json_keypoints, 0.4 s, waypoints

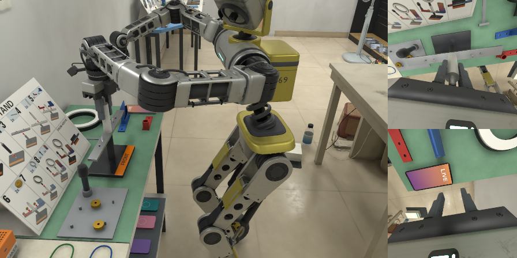R 468 -314 897, 0 0 -100, 99 -11 0, 40. L 492 96 990, 0 0 -100, -53 -85 0, 24. Base. Camera 324 1006 1472, -11 -85 -52, -99 12 1
{"right": {"points": [468.6, -314.6, 1017.1, 438.5, -311.3, 897.2, 498.0, -317.6, 897.0]}, "left": {"points": [491.6, 96.1, 1110.5, 479.8, 77.2, 990.5, 503.2, 114.9, 990.4]}, "base": [0.0, 0.0, 0.000]}

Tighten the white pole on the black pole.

{"right": {"points": [468.7, -314.4, 1017.1, 438.6, -311.1, 897.2, 498.1, -317.4, 897.0]}, "left": {"points": [491.6, 96.1, 1110.4, 472.1, 67.1, 990.4, 510.6, 125.3, 990.4]}}
